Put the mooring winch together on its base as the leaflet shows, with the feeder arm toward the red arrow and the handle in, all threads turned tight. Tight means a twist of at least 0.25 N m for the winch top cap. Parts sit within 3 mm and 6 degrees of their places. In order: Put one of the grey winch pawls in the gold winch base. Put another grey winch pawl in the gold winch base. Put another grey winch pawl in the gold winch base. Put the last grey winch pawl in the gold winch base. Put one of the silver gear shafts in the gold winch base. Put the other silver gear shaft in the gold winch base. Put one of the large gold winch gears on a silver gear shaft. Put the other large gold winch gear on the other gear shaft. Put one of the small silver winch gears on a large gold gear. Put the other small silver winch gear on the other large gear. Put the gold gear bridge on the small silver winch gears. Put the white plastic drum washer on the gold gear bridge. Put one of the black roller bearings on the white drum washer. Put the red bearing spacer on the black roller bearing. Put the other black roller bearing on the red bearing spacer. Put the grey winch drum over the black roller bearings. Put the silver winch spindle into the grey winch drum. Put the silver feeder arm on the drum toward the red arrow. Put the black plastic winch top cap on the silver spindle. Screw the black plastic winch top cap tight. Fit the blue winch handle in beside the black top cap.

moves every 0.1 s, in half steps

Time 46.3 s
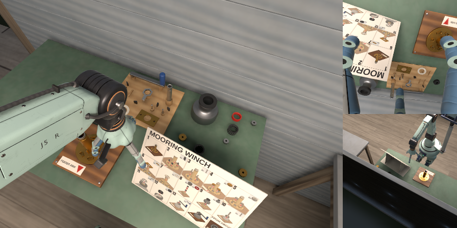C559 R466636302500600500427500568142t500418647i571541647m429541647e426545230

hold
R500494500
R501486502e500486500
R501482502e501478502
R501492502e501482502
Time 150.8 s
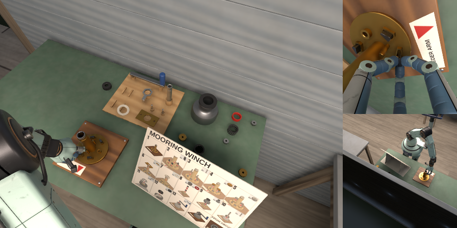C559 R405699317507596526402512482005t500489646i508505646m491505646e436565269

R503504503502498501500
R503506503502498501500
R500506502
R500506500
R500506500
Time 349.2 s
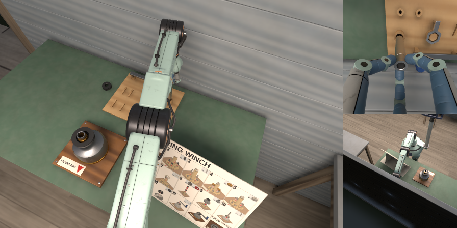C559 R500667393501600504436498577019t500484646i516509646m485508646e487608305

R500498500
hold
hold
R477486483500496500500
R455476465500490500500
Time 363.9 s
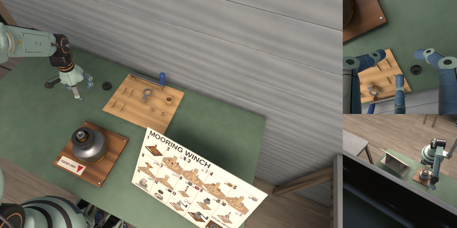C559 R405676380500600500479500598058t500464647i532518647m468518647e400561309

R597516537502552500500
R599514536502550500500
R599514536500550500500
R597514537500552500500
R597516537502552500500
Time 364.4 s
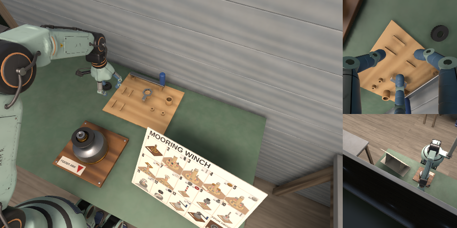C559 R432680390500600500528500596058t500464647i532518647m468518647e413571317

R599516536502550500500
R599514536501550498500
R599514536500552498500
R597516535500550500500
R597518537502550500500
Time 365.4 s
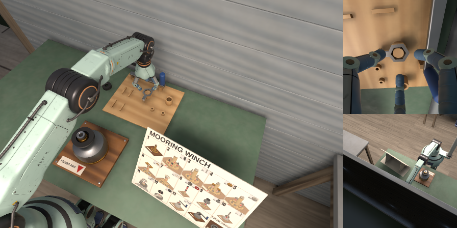C559 R471692404500600500584500555058t500464647i532518647m468518647e434606329

hold
hold
R501526498
R503550493500498500500
R503556493
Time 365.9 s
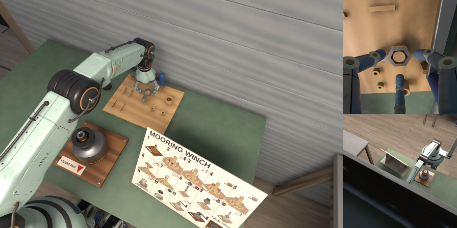C559 R472699403500600500583500555058t500464647i532518647m468518647e435608329

R501544498
R502526500
hold
hold
hold
Rt500506500i495497500m505497500
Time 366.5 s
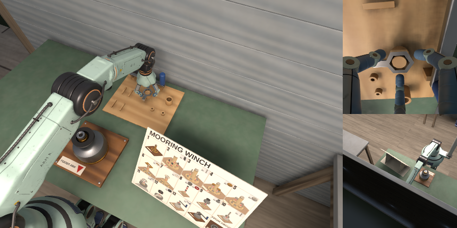C559 R472704403500600500583500555057t500464647i532518647m468518647e435611329

hold
Rt500506500m505497500
Rt500506500i495497500m505497500
Rt500506500i495497500m505497500
Rt500501500i495497500m501499500
Rt500505498i495497498m506496497
Rt500509496i490494495m512493495
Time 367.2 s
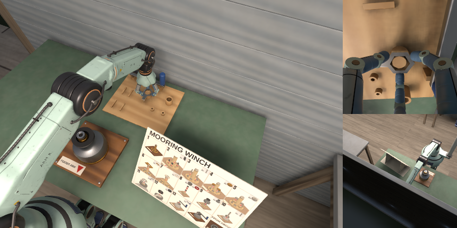C559 R472704403500600500583500555044t500470647i525515647m474515647e435611329

hold
Rt500509497i490494496
R500492500t500510497i489493496m513492495
R500480500t500511496i487492495m514491494
R500470500t500512496m515491494
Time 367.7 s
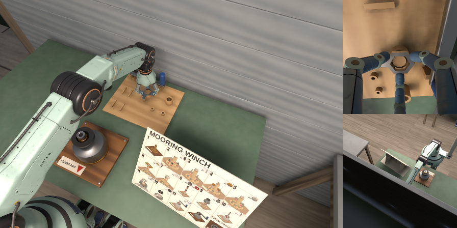C559 R472702403500600500583500555042t500472647i525514646m475515647e435610329

R500470498
R500478498
R500490500498500500500i486492495
hold
hold
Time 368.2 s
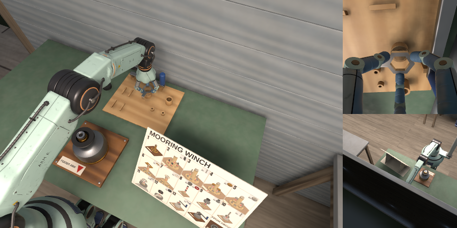C559 R472697403500600500583500555042t500472647i525514646m475515647e435608329

hold
R485484479
R469470456
R457456438
R448450426500498500500
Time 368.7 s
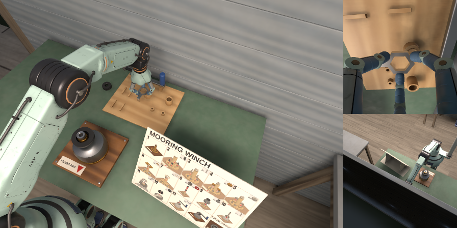C559 R466692395500600500583500556042t500472647i525514646m475515647e431591324

R447446424
R447448424
R447448422
R447448424
R445448425496498501500
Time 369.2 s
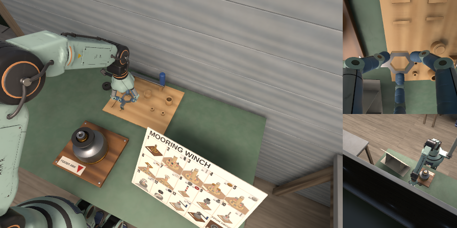C559 R451677374501600501583499556042t500472647i525514646m475515647e422565308

R445448425
R447450424
R445450423
R444454421499498502500
R444456419
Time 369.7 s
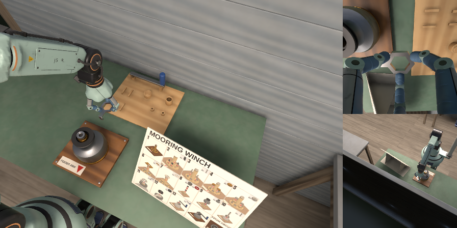C559 R436664352500600500582499558042t500472647i525514646m475515647e411548287

R444462419
R441470417
R441482417
R445496423496498501500
R458516442
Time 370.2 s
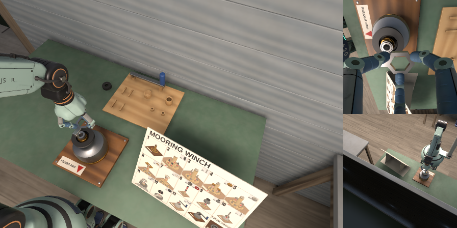C559 R420658330500600500581500558042t500472647i525514646m475515647e401540265

R476528467
R491522488
hold
hold
hold
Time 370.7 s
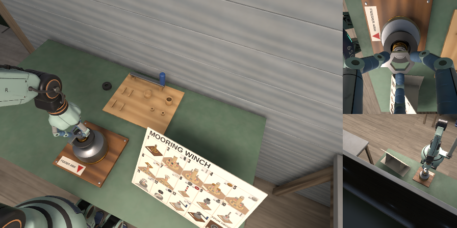C559 R417662325500600499581501558042t500472647i525514646m475515647e401540264

R496512501500500502500
R494524501502500501500
R496530501
R500530500
R500526500
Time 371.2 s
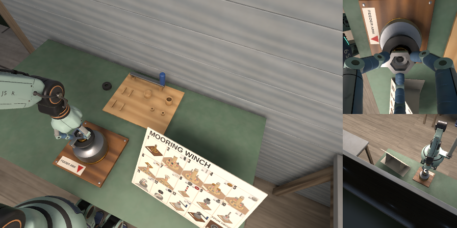C559 R416668325499600500581501558042t500472647i525514646m475515647e402541269

R500518500
R500514500
R500512500
R500512500
R500512500
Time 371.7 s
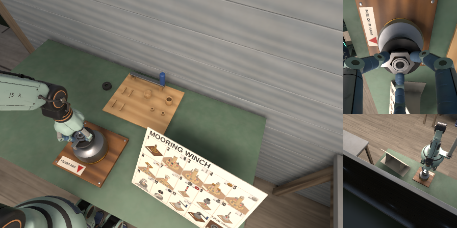C559 R416673325499600500581501558042t500472647i525514646m475515647e403542272

R500508500
hold
hold
Rt500506498i493496498m507495498
Rt500499500i499500500m500499500
Rt500498500i502501500m498501500
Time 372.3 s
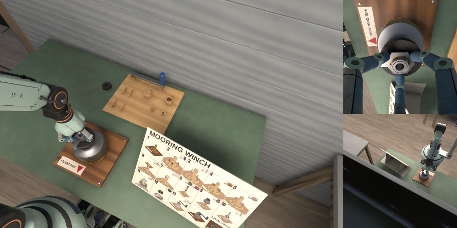C559 R416674325499600500581501558043t500471647i525515647m474515647e403542273

Rt500496500i504502500m496502500
Rt500494500i505503500m495503500
Rm495503500
Rt500497500m496503500
Rm497502500
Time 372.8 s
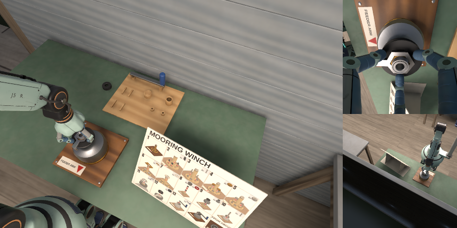C559 R416674325499600500581501558055t500464647i530518647m469518647e403542273

R500488500
R500466500
R500454500m501500500
R500452500m502499500
R500466500
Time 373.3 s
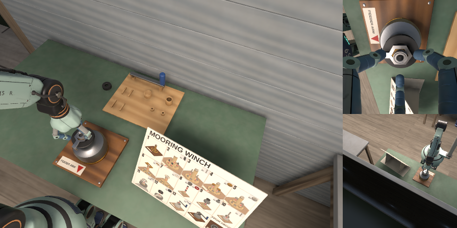C559 R416665325499600500581500558057t500464647i531518647m468519647e401540266

R500486500
hold
hold
R500500500
R501500504500496500500t500499500i501501500m499501500
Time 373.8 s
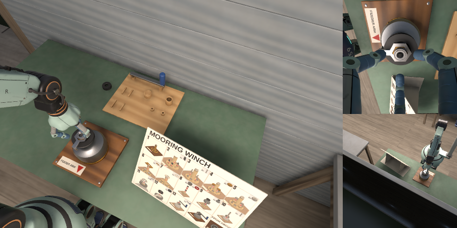C559 R416663325499600500581501558056t500464647i531518647m469518647e401540264

R501500529500482500500
R499502556500466500500
R498508579500452500500i501500500m499500500
R498514595502442500500
R499520599502438500500
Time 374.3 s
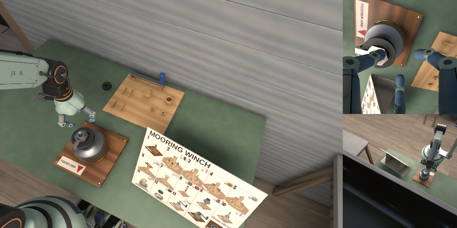C559 R416665342499600500556501583058t500463647i532518647m468518647e403544278

R498524597502438500500
R498530597502436500500
R498534597502438500500
R498536597502436500500
R498538595502436500500
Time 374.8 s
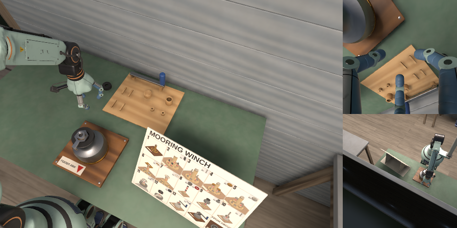C559 R416673369500600499498501600058t500463647i532518647m468518647e406556301

R497540593502438500500
R497544593502438500500
R499544593502438500500
R500544595502438500500
R499544593504438501500
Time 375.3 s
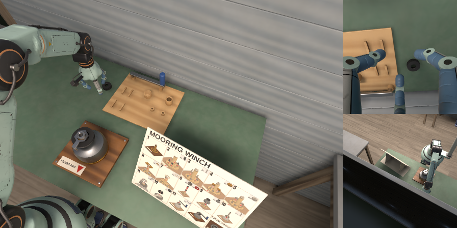C559 R415685394500600499442501582058t500463647i532518647m468518647e407576322

R499544591504440501500
R498544589502440500500
R499546582502446500500
R499548556502464500500
R498548527504482499500
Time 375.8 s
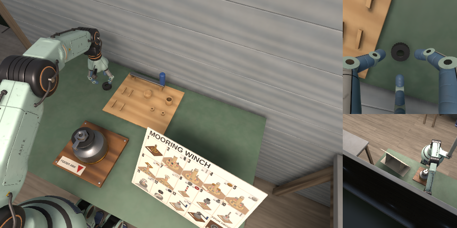C559 R415698416500600499410500544058t500463647i532518647m468518647e406603336

R500528510504494499500
R501508504502498500500
hold
hold
R498512500500486500500
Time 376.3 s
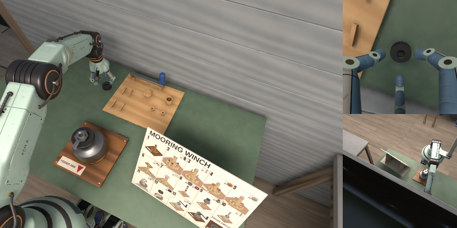C559 R415701417500600500409500541058t500463647i532518647m468518647e406606337

R498524500500470500500
R498530500500466500500
R498532500500470500500
R498534500500482500500
R500530500
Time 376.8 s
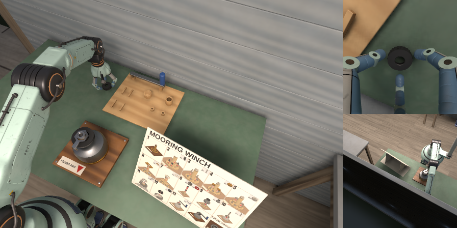C559 R415709417500600500401500516058t500463647i532518647m468518647e406611338

R500518500
hold
hold
R500500500
Rt500506500i495497500m505497500
hold
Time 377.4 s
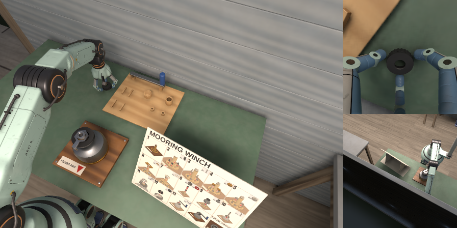C559 R415712417500600500401500516053t500466647i530517647m470517647e406613339

Rt500506500
Rt500506500i495497500m505497500
Rt500501500i499500500m505497500
Rt500502499i498499499m502499499
Rt500506497i493496497m507496497
Rt500511496i487492495m511494495
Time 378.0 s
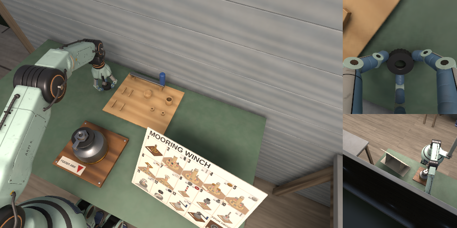C559 R415711417500600500401500516046t500470647i527516647m474515647e406613339

R500498500t500513496i485491494m514492494
R500486500
R500474500t500511496
R500470500
R500474498
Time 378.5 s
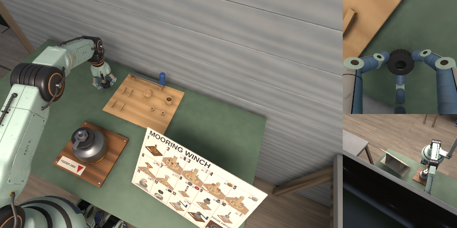C559 R415707417500600500401500516044t500471646i527515646m475515646e406610338

R500484500
hold
hold
R500486475500490500500
R502472446501478498500
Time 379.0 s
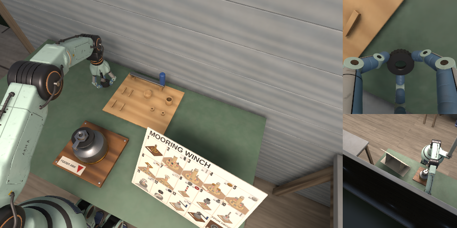C559 R415704416500600500401500513044t500471646i527515646m475515646e406605337

R503458423501470498500
R502454411499464496500
R501450407497462497500
R501450407497462497500
R503452407497462497500
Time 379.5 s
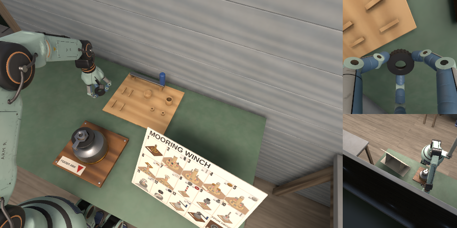C559 R415692392503600501402503480044t500471646i527515646m475515646e406576322

R503452407497462497500i485492494m512491495
R502450405497462497500
R502450405495462497500
R503450407495462495500
R503452409495462495500
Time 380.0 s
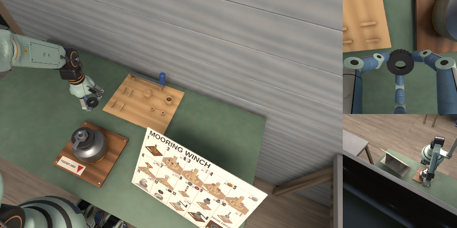C559 R415678366506600501415506447044t500471646i526515646m474515646e404556302

R503452409495462497500
R503450409495462497500
R503450407495462495500
R501452407495462495500
R501452409495462497500
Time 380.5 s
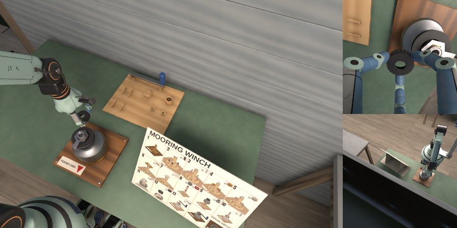C559 R416665340509600502440507420044t500471646i526515646m474515646e402543276

R503456415495464497500
R503482436495474497500
R501508461496484499500
R501512485
R501504498498498499500
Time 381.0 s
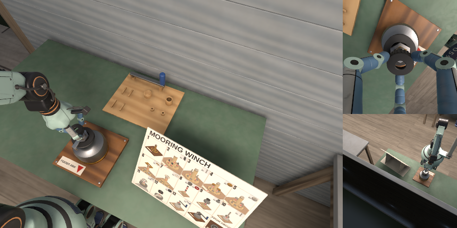C559 R416661326510599502459506409044t500471646i526515646m474515646e400539261

hold
R500500500
R500502500500500502500
R500514500499500506500
R502526500498500511500
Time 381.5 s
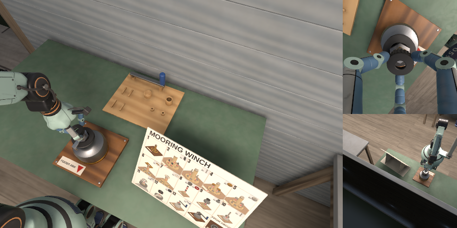C559 R416662325509600501459504409044t500471646i526515646m474515646e400539263

R502530501499500513500
R502528501499500513500
R502520500i486491495m513492495
R500512500
R500510500
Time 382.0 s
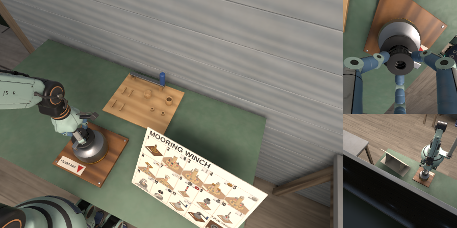C559 R416669325501600500459500409044t500471646i526515646m474515646e402541269

R500510500
hold
hold
R502502500500544500500
R502502500500588502500
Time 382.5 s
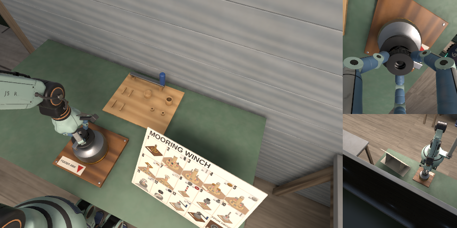C559 R416670325501600500447500415044t500471646i526515646m474515646e402541270

R501504498500602500500
R501504498500604500500
R501502498500602500500
R501502498500604500500
R501502498500604500500
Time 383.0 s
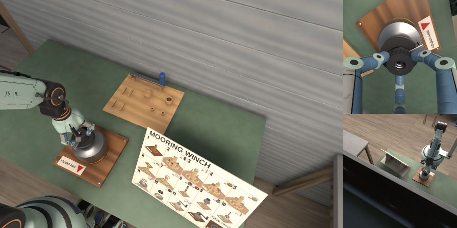C559 R416670325500600500400500495044t500471646i526515646m474515646e402541270

R501502496500604500500
R501502496500604502500
R501502496500604502500
R501502496498604500500
R501502496498604500500
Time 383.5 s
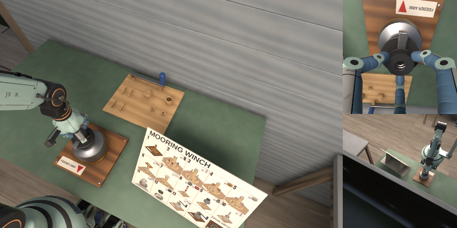C559 R416670325500600500440500580044t500472646i526516646m474515646e402541270

R499504496500604500500
R499504496500602500500
R499502496500604500500
R499502496500604500500
R499502496500604502500
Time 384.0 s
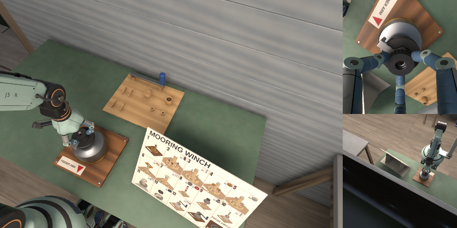C559 R416670325500600500532500595044t500472646i526516646m475516646e402541270

R499502496499604502500
R498504499498604500500
R498504499500604500500
R498502499500604500500
R498502499499602502500t500510497m511490495
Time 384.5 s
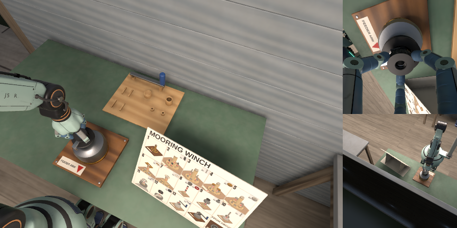C559 R416670325500600501597500526044t500472646i527515646m475516646e402541270

R500504498500604502500
R500502498500604500500
R498502500498604500500
R500504500498604500500
R500502500500606500500
